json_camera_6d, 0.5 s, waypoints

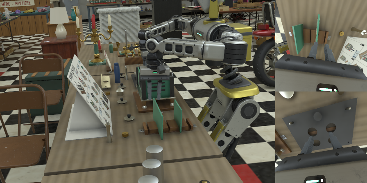R 51 -134 2023, 5 95 32, -11 -31 94, 52. L 66 20 1325, 0 95 32, -100 0 -1, 24. Base. Camera 596, -6 -95 -32
{"right": {"position": [0.051, -0.134, 2.023], "rotation": [-0.993, 0.083, -0.087, -0.109, -0.312, 0.944], "gripper": 0.052}, "left": {"position": [0.066, 0.020, 1.325], "rotation": [0.006, 0.320, -0.947, -1.000, 0.005, -0.005], "gripper": 0.024}, "base": [0.000, 0.000, 0.000]}

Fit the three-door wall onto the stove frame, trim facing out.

{"right": {"position": [0.051, -0.134, 2.023], "rotation": [-0.993, 0.083, -0.087, -0.109, -0.312, 0.944], "gripper": 0.052}, "left": {"position": [0.063, 0.030, 1.308], "rotation": [0.107, 0.312, -0.944, -0.994, 0.027, -0.104], "gripper": 0.024}, "base": [0.000, 0.000, 0.000]}
